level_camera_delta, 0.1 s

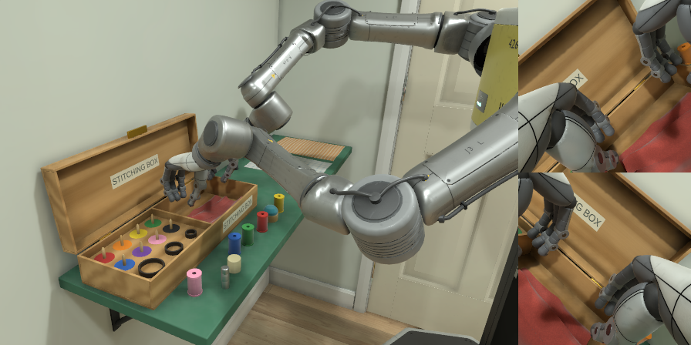R -102 412 942, -17 98 4, -96 -18 22, 19, tips 16 33 134, 25 68 136, 7 68 135, -11 69 131. L -163 412 811, -14 99 10, 79 17 -59, 20, tips 16 -33 134, 25 -69 135, 6 -69 135, -11 -69 131. Base. Camera 498, 1 39 92, 100 -3 0

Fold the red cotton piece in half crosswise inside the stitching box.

R511487498500500500501t500500500i500500500m500500500r500500500 L511487497500500500501t500500500i500500500m500500500r500500500
